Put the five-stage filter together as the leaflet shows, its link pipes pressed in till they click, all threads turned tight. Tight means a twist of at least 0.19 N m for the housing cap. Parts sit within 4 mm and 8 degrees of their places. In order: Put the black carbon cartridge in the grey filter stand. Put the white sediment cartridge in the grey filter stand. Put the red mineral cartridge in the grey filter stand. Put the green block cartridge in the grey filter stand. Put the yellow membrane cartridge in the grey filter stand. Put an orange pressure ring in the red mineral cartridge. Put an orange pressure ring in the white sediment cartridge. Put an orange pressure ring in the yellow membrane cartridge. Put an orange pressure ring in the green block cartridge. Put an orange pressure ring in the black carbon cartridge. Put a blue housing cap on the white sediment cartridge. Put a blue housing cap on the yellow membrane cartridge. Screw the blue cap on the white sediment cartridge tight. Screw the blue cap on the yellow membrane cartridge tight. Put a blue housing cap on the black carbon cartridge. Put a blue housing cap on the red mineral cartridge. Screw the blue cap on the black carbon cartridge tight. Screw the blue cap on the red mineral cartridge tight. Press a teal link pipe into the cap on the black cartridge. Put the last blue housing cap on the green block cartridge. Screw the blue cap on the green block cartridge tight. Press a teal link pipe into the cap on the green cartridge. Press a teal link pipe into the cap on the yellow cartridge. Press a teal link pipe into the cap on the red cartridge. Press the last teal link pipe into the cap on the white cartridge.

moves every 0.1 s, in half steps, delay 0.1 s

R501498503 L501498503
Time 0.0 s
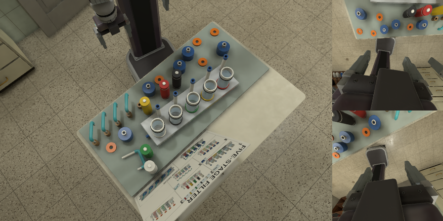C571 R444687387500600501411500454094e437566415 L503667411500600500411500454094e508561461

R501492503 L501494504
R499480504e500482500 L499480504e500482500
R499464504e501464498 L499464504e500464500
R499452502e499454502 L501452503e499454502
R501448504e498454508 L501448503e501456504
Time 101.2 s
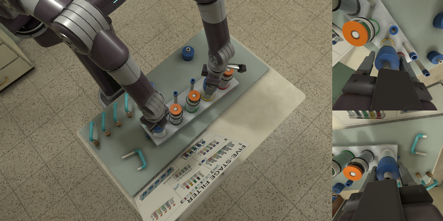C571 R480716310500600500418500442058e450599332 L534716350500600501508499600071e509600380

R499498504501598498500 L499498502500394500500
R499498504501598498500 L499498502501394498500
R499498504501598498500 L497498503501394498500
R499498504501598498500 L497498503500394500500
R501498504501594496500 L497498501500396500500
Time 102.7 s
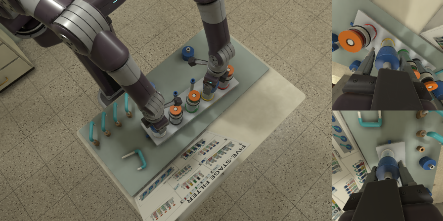C571 R480716310499600500440499580058e450599332 L534715350500600500460500408071e509600380

hold
L499498502500502500460
L499498504500502500460
L497498503500500500460
L497498501500500500490
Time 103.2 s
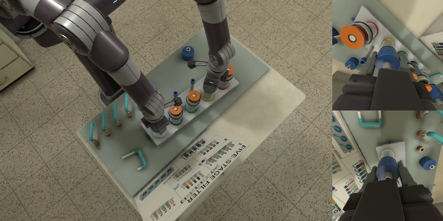C571 R480716310499600500440499580058e450599332 L534715350500600500463500407059e509601380

L497498501500500500490
L497498501500500500490
hold
hold
R499498502500500500500
hold
hold
hold
R497498501
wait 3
R497498501500500500514 L497498501500526500500
L497498501500556500500
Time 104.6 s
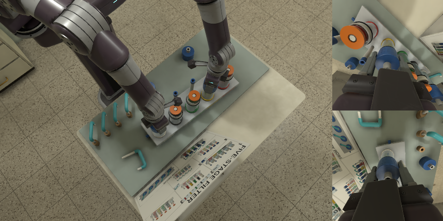C571 R480716310499600500440499580072e450599332 L534715350500600500456500410059e509601380

L497498501500578500500
R499494502 L497498501500590500500
R499478502499502497500 L497498501500596500500
R499460502499500497500 L497498501499598502500
R498446506500494500500 L499498502499598502500
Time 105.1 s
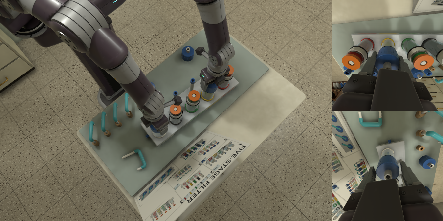C571 R480712310500600500441501580072e449595332 L534716350500600500404500473059e509601380

R497442510500482500500 L499498502499596502500
R494454519500458500500 L499498502499596502500
R492470531499432502500 L499498502499598502500
R492488539499414502500 L499498502499598502500
R491500543499406502504 L499498502501596503500
